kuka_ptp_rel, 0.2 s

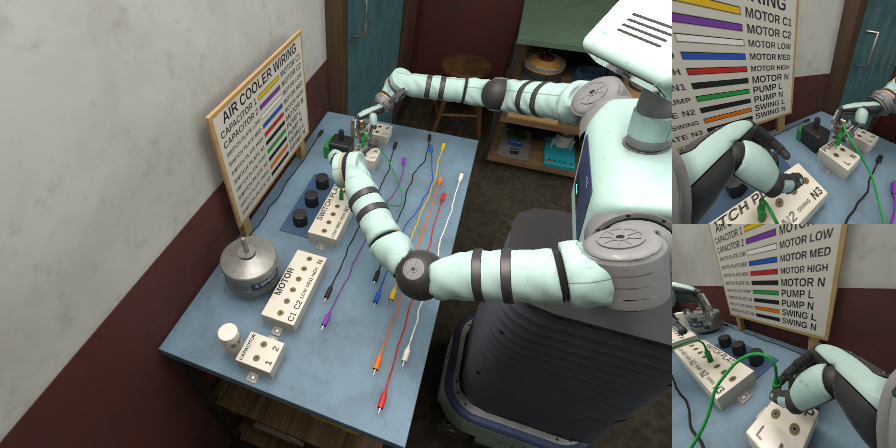R joints 58 52 -31 55 133 -71 10, 649 -274 849, -19 69 -69, 96 27 0, 0, tips 13 33 103, 14 52 105, 6 37 53. L joints 75 23 -46 68 86 -52 58, 635 -96 899, -21 -69 -70, -96 29 0, 12, tips 13 -22 104, 13 -57 105, 5 -37 63. Torso joints 179. Base. Camera 362 707 1581, 25 -63 -74, -94 -35 -2

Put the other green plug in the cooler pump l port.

R: PTP_REL {A1 -0.07, A2 0.08, A3 -0.01, A4 0.24, A5 -0.04, A6 0.08, A7 0.13}
L: PTP_REL {A1 0.03, A2 0.05, A3 0.04, A4 0.01, A5 0.08, A6 -0.07, A7 -0.01}
L: GRIP(12.3)
